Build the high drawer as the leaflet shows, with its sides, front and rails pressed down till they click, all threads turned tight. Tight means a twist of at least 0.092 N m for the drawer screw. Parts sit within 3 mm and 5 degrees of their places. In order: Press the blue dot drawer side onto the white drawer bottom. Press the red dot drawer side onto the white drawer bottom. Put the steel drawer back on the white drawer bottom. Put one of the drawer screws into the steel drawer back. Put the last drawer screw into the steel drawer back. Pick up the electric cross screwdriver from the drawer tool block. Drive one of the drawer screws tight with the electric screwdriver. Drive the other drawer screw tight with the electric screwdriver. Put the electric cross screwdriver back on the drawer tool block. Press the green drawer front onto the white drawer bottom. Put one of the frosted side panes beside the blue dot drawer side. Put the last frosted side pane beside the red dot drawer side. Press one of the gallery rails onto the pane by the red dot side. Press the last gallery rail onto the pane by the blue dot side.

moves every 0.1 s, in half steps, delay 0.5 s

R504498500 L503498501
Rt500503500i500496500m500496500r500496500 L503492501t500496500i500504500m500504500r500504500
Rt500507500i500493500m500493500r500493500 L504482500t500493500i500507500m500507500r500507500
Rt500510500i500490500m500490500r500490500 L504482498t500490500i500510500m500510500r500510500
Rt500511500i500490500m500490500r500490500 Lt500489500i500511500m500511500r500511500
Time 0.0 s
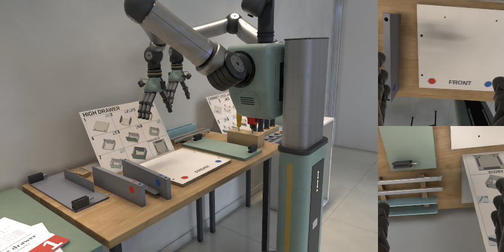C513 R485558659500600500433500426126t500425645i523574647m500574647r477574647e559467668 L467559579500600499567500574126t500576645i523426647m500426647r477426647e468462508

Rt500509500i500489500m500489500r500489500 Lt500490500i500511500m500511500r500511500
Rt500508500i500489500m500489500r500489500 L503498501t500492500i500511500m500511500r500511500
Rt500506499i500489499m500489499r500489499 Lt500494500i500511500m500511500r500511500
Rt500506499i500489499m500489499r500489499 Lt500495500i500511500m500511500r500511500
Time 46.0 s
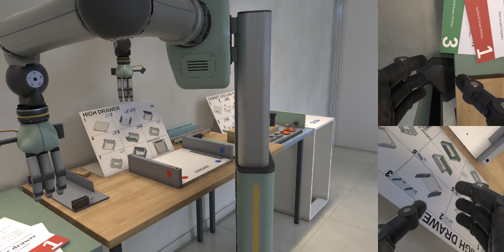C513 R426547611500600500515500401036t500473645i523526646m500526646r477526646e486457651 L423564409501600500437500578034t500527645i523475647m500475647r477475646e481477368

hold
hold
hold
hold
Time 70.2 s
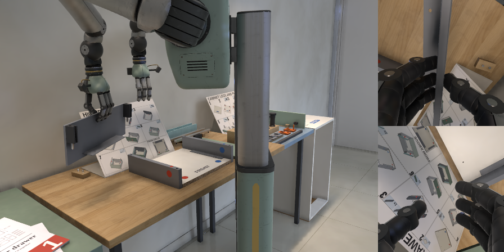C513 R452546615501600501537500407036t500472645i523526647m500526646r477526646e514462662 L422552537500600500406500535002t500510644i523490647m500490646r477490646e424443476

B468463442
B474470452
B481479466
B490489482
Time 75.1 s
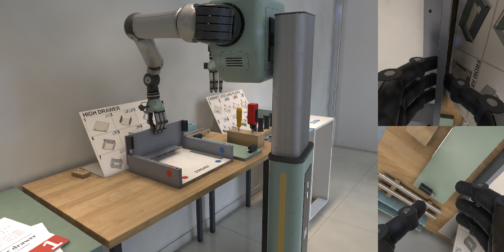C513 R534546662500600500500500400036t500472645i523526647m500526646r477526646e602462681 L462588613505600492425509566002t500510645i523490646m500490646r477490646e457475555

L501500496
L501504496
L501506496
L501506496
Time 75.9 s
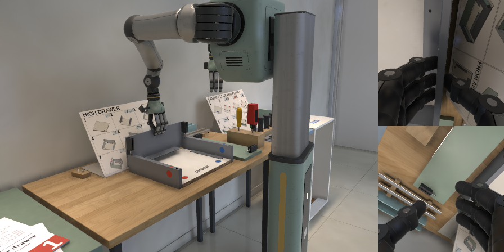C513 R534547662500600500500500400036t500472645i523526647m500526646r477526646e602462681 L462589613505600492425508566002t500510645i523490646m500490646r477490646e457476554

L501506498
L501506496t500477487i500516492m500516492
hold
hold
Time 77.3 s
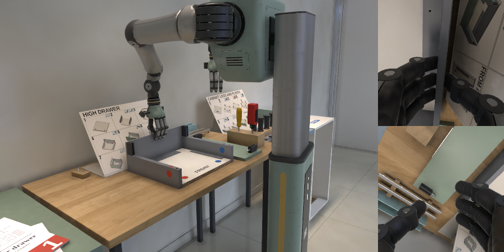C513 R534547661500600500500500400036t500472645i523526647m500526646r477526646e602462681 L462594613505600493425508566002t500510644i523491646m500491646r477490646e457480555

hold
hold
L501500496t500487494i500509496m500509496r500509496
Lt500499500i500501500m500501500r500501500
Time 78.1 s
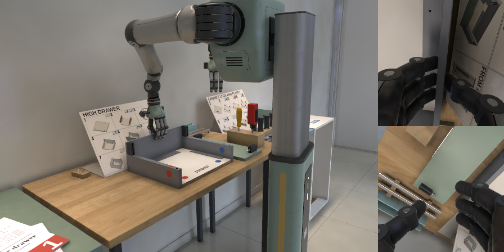C513 R534547662500600500500500400036t500472645i523526647m500526646r477526646e602462681 L462594613505600493425508566004t500511645i523490646m500490646r477490646e457480555

Lt500504500i500495500m500495500r500495500
Lt500509500i500492500m500492500r500491500
Lt500511500i500492500m500492500r500492500
Lt500507500r500495500
Lt500503500
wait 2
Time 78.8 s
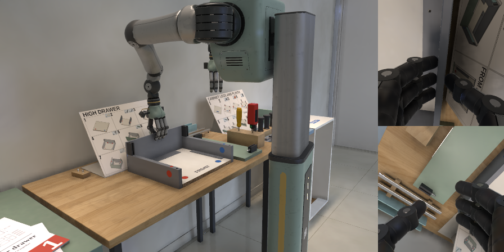C513 R534547662500600500500500400036t500472645i523526647m500526646r477526646e602462681 L462594613505600493425508566012t500515645i523485646m500485646r477485646e457480555

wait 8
L500498498
hold
hold
hold
L501460496
L501420496
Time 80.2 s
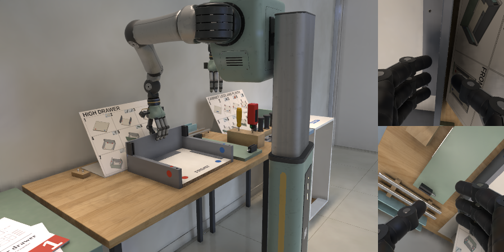C513 R534547662500600500500500400036t500472645i523526647m500526646r477526646e602462681 L462594613505600493425508566024t500522645i523480647m500480647r477480646e457480555

L501406496
L503408495500500498500
L501408498
L501406498
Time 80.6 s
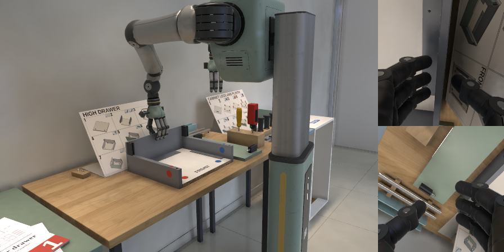C513 R534547662500600500500500400036t500472645i523526647m500526646r477526646e602462681 L462591613505600493425508566024t500522645i523480647m500480647r477480646e456478554

L503408497
L501414498
L501448496
L501480496
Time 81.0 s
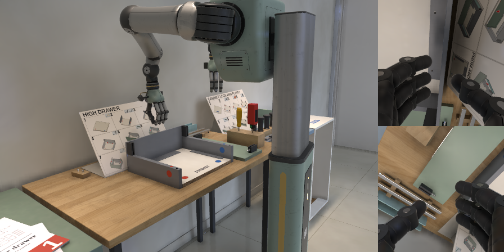C513 R534547662500600500500500400036t500472645i523526647m500526646r477526646e602462681 L461571613505600494425508566024t500522645i523480647m500480647r477480646e454465550

hold
hold
hold
hold
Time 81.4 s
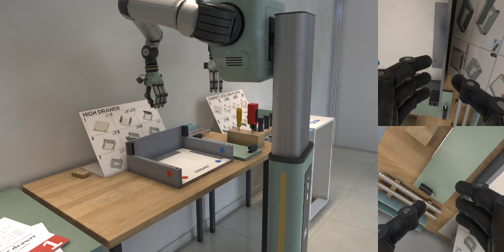C513 R534547662500600500500500400036t500472645i523526647m500526646r477526646e602462681 L462554613505600493425508566024t500522645i523480647m500480647r477480646e455455547

Lt500502501i500496501m500497501r500495502
Lt500515505i500481503m500485504r500479504
Lt500531505i500453502m500465504r500450501
Lt500546501i500434490m500457501r500428485
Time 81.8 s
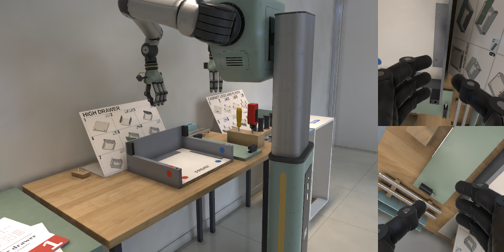C513 R534547662500600500500500400036t500472645i523526647m500526646r477526646e602462681 L462554613505600493425509566024t500522645i523480647m500480647r477480646e455455547

Lt500543496i500441484m500459496r500444485
hold
Li500482489r500487491
Lt500508497i500490493r500489492
Lt500504499i500492494
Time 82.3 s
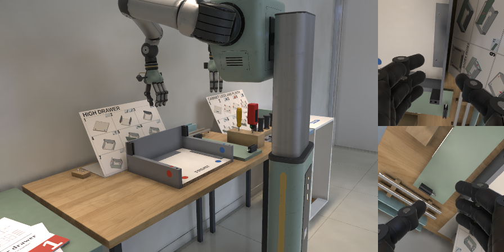C513 R534547662500600500500500400036t500472645i523526647m500526646r477526646e602462681 L462554613505600493425509566061t500538650i523452651m500459651r477450651e455455547

L476490485504506499500t500498499m500503500e492488483
L432474462510516498500t500493500m500507500e474472449
L399460445513522495500t500490500m500510500e462470423
L391458439515522492500t500489500m500511500
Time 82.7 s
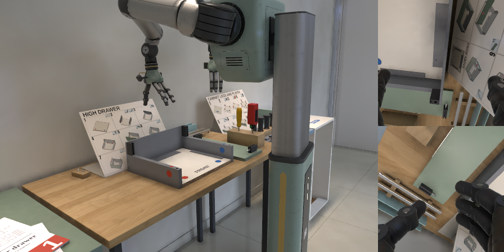C513 R534547662500600500500500400036t500472645i523526647m500526646r477526646e602462681 L462554613505600493425509566126t500573646i523404634m500427647r477405635e455455547

L394460440513522493500t500491500m500511500
L394458442513524493500t500492500m500511500
L397460446513524493500t500494500m500511500
L393458445513522493500t500494500m500511500
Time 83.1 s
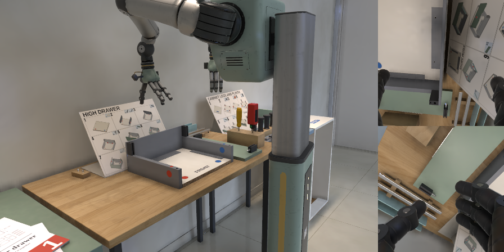C513 R534547662500600500500500400036t500472645i523526647m500526646r477526646e602462681 L452551608506600497430507571121t500570645i523397629m500431647r477397629e450450537

L420470455509518496500t500494499m500511498
L460484477506508499500t500493499m500511494
Lt500492499m500511489
Lt500491500m500511487
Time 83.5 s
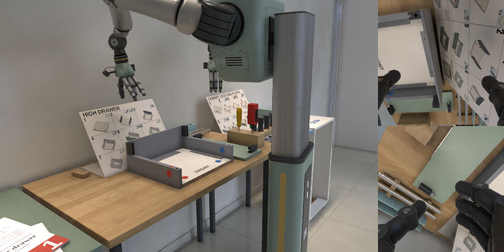C513 R534547661500600500500500400036t500472645i523526647m500526646r477526646e602462681 L428542596513599505444503583098t500560646i523397629m500444647r477397629e445446523

Lt500491497m500510489
Lt500491494m500510494
Lt500491490m500511497
Lt500491488m500510499
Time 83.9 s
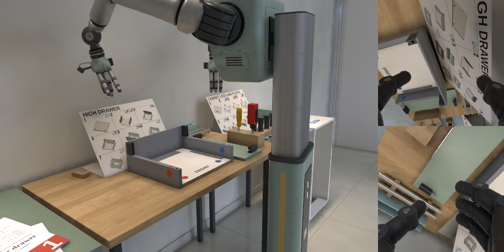C513 R534547662500600500500500400036t500472645i523526647m500526646r477526646e602462681 L414537590517598510453499588077t500553645i523397629m500459644r477397629e444445520

Lt500490488m500510499 B503504500
Lt500490492m500505500 B510513500
Lt500492496m500505500 B518526501
Lt500493499 B526537502
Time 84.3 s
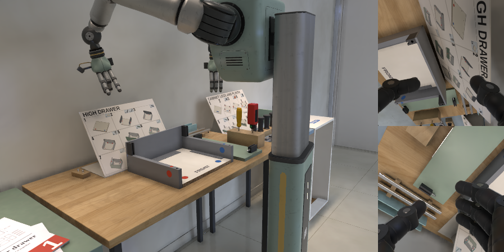C513 R534547662500600500500500400036t500472645i523526647m500526646r477526646e602462681 L415537590516598509453499588054t500543642i523397629m500471631r477397629e444445520

Lt500494501 B531544502
Lt500493501 B533547502
Lm500501500 B530543502
Lt500495500 B525535501
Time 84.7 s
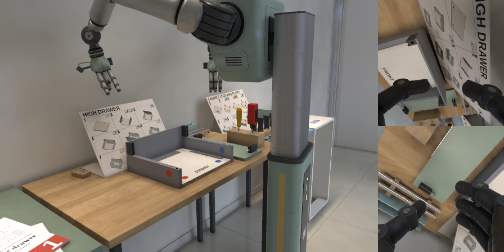C513 R531547660499600500500500400036t500472645i523526647m500526646r477526646e595462679 L412537589516598509453499588032t500531629i523397629m500481631r477397629e438445517

Lt500495500 B518525501
Lt500498500 B509513500
Lt500498498i500501501m500505498r500501501
Lt500499499i500500499m500500501r500500499
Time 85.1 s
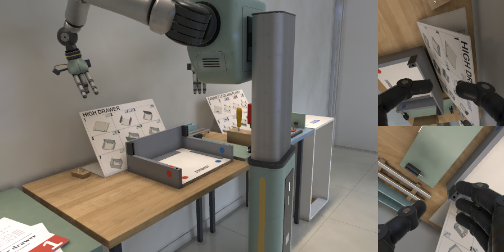C513 R506547649501600500501500400036t500472645i523526647m500526646r477526646e573462669 L388538576517598510452499588023t500524629i523397629m500483631r477397629e417445506

Lt500499499i500500499m500502499r500501500
Lt500498501m500498501r500499499
Li500496497r500499499
Li500496496
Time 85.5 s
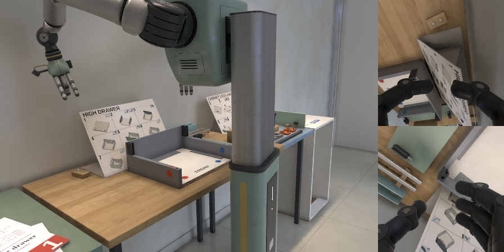C513 R497546644500600500501500400036t500472645i523526647m500526646r477526646e567463665 L378538572517598510452499588018t500520629i523397629m500484631r477397629e409445502

hold
L505496497i500499499
hold
hold
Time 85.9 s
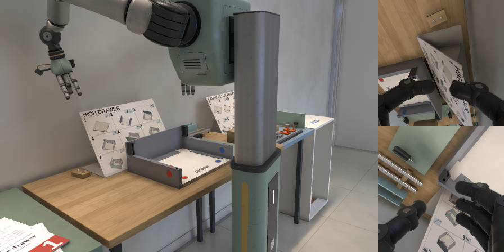C513 R498547645500600500501500400036t500472645i523526647m500526646r477526646e566462665 L380537573516598510452499588015t500519629i523401632m500486630r477398629e409445503

R500504498 L500506498
R499516496e494514501 L499518496e500522508
R501532496e494530501 L501532496e501536506
R502544498e496540501 L501544496e499546504
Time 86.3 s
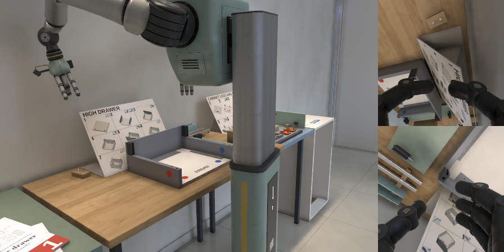C513 R498547645500600500501500400036t500472645i523526647m500526646r477526646e566462665 L379537572516598510452499588015t500517629i523397629m500485631r477398629e409445502

R502546498e494542501 L502548498e499548506
R502542498e494540501 L502544498e499546506
R501540496e494538501 L503538495e501544506
R501538496e496538501 L501538496e501544506
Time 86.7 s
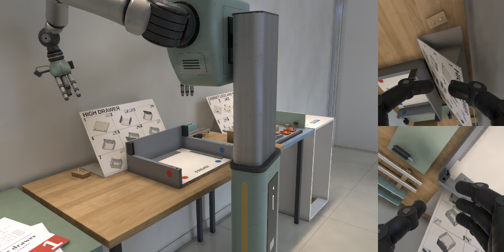C513 R498550645500600500501500400036t500472645i523526647m500526646r477526646e566466665 L379540572516598510452499588015t500517629i523397629m500485631r477398629e409449503

R501536496e496538501 L501538496e501544506
R502538498e496540501 L502540498e501544506
R502538498e496538501 L502536498e501542506
R502528498e496534501 L502528498e503538505
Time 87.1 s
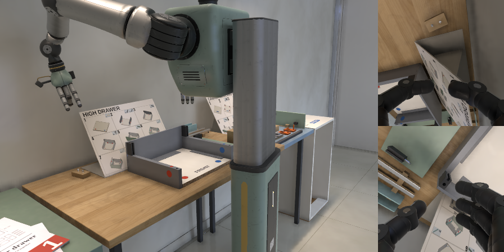C513 R498560645500600500501500400036t500472645i523526647m500526646r477526646e566475665 L379551572516598510452499588015t500517629i523397629m500485631r477398629e409459502

R502512498e496520499 L502512498e503522505
hold
hold
hold
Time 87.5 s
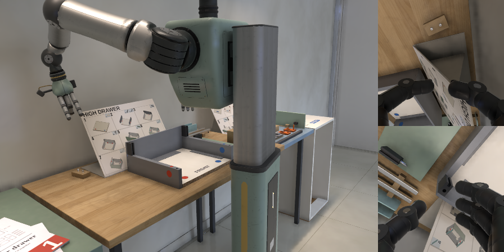C513 R498569645500600500501500400036t500472645i523526647m500526646r477526646e566484665 L379560572516598510452499588015t500517629i523397629m500485631r477398629e409468503

L501502496
L501504496
L501532496
L501566496
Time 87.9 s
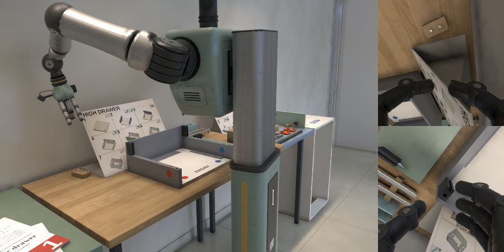C513 R498571645500600500501500400036t500472645i523526647m500526646r477526646e566487665 L379562572516598510452499588015t500517629i523397629m500485631r477398629e409470502

L499588496
L499590496
L501592496
L501590496
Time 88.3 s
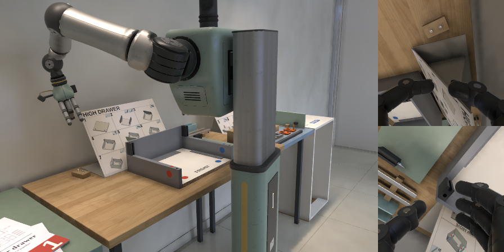C513 R498572645500600500501500400036t500472645i523526647m500526646r477526646e566487665 L379563572516598510452499588015t500517629i523397629m500485631r477398629e408471503

L501590496500500500500e494574520
L499590496
L499588496
L501580496
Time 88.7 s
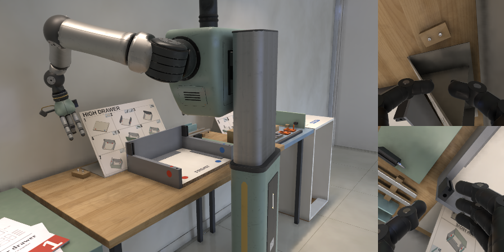C513 R498572645500600500501500400036t500472645i523526647m500526646r477526646e566487665 L379582572517598509452500588015t500517629i523397629m500485631r477398629e405483504

L501554496
L501524496
L501508496
hold
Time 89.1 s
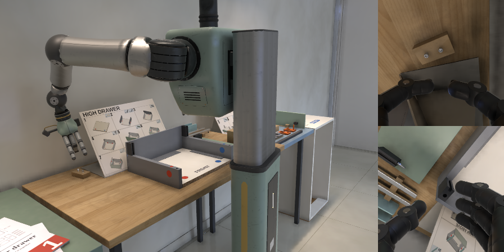C513 R498572645500600500501500400036t500472645i523526647m500526646r477526646e566487665 L379602572517598509452500588015t500517629i523397629m500485631r477398629e404497508

hold
hold
L502502498
L502506500
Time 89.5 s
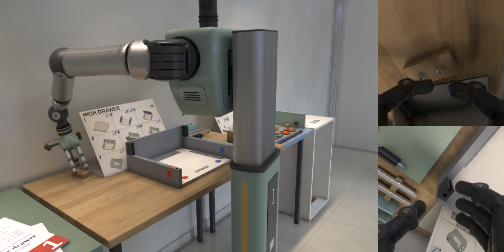C513 R498572645500600500501500400036t500472645i523526647m500526646r477526646e566487665 L379612571517598509452500588015t500517629i523397629m500485631r477398629e405503509

L504510499
L506510499
L504508499
L504508499
L503508497
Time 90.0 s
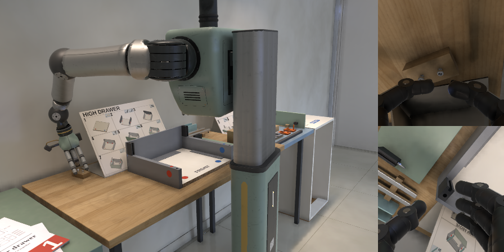C513 R498572645500600500501500400036t500472645i523526647m500526646r477526646e566487665 L379613571517598509452500588015t500517629i523397629m500485631r477398629e405503509

L503508497
L502508498
L502508498
L502508498
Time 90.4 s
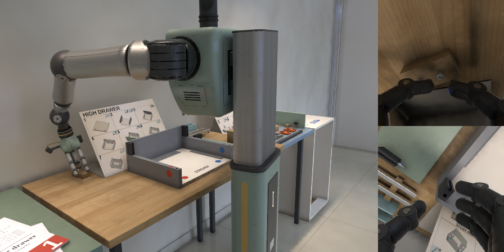C513 R498572645500600500501500400036t500472645i523526647m500526646r477526646e566487665 L380615572517598509452500588015t500517629i523397629m500485631r477398629e405505510

L502508498e503520505
L502506498e503518505
L502506498e503516505
L501508496e504510507
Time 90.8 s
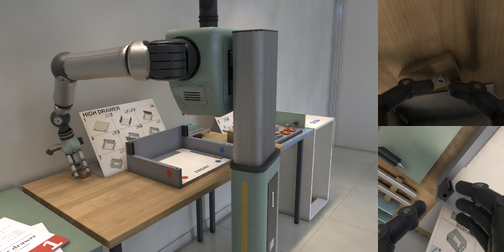C513 R498572645500600500501500400036t500472645i523526647m500526646r477526646e566487665 L380618572517598509452500588015t500517629i523397629m500485631r477398629e405506511

L502498498t500501500
hold
L502498498
hold
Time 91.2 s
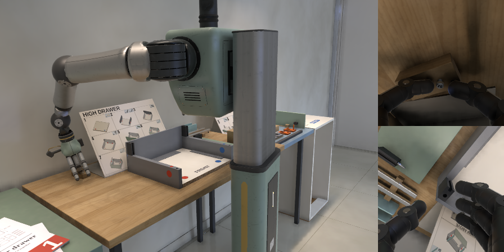C513 R498571645500600500501500400036t500472645i523526647m500526646r477526646e566487665 L380619572517598509452500588015t500517629i523397629m500485631r477398629e406509511

L501498496
hold
hold
L501494496
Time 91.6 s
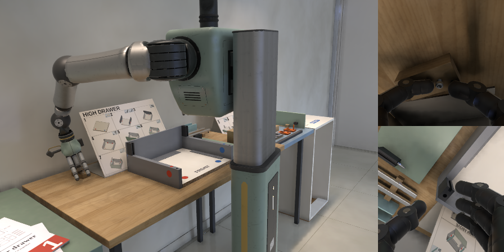C513 R498572645500600500501500400036t500472645i523526647m500526646r477526646e566487665 L380619572517598509452500588015t500518629i523397629m500484630r477398629e406509511

L501490494498500500500
L499490494
hold
hold
hold
